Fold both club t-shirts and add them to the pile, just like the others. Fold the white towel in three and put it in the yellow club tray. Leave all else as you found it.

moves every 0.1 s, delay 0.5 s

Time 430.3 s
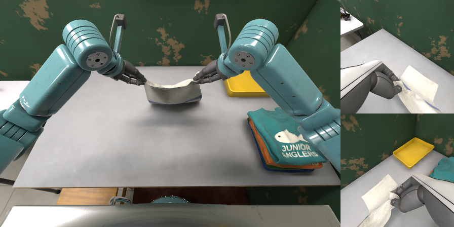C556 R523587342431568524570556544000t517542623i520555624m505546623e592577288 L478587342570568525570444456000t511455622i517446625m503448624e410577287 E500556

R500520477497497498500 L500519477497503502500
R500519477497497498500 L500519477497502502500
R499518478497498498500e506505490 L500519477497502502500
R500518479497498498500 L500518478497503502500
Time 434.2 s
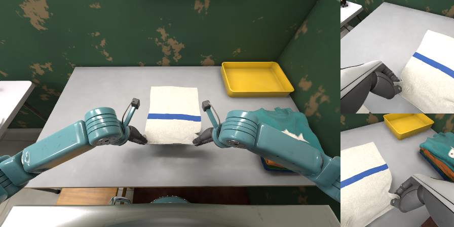C555 R524624304436577501570558542000t517542623i520555624m505546623e602591265 L478624305564577501570442459000t511455622i517446625m503448624e401591265 E500556

R502496522494507499500 L502497522494493501500e513495518
R502499521494507499500 L501499521494493501500
R501501520494507499500 L501501521494493502500
R502502520494507498500 L501502521494493502500
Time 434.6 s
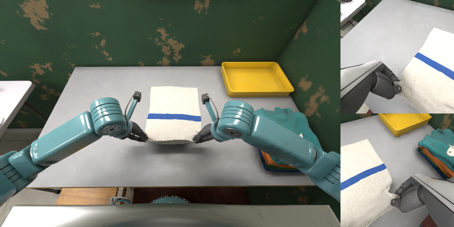C556 R525624308436577500573561531000t517542623i520555624m505546623e599591268 L478624310563577500574439470000t511455622i518446625m503448624e405592267 E500556

R502503521494507498500 L501503521494493501500
R501504521494507498500 L501504521494493501500
R501505521494507498500 L501506520494493502500
R502506520494507499500 L502506520494494502500
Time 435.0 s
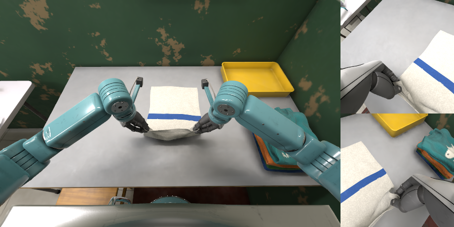C555 R526623317437578499577562518000t517542623i520555624m505546623e595589274 L478623319562578500577438484000t511455622i518446625m503448624e410590275 E500556

R502507519495506499500 L502507519494494502500
R502507519495506498500 L501507519495494501500
R501508519496506498500 L500508518496494501500
R501509518496505498500 L501509518496494502500
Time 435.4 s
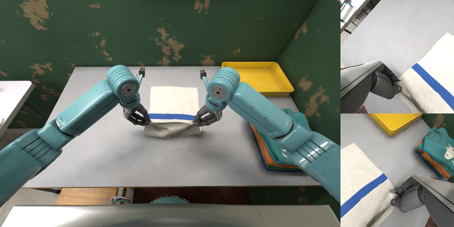C555 R526625326439580498579561504000t517542623i520555624m505546623e589588279 L479625328561579498579439498000t511455622i518446625m503448624e417589280 E500556

R502511516496505498500 L502510517496495502500
R502511516496505499500 L502512516496495502500e512488513
R501513516496505499500 L501513516496495502500e511485514
R501513516497505498500 L500513516497495501500e515487512
